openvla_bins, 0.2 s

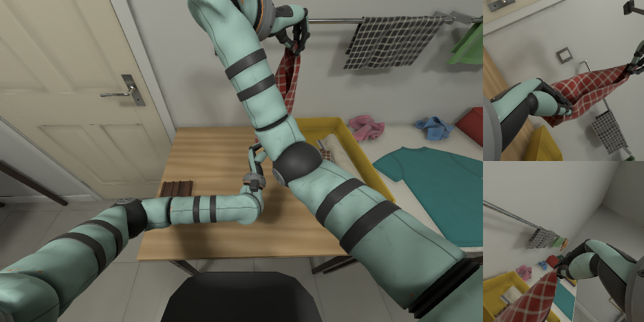R 119 -250 391, 45 25 86, 80 -53 -27, 0, tips 12 39 104, 18 44 106, 3 37 105. L 94 -58 510, 77 -64 1, 54 65 -53, 0, tips 12 -37 105, 19 -43 106, 3 -39 105. Base. Head 0 46. Camera 614, 0 -64 -77

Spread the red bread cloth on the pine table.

128 128 132 128 126 127 0 128 128 128 128 128 128 128 128 128 119 131 125 137 130 146 0 128 128 128 128 128 128 128 128 128 128 128 128 128 128
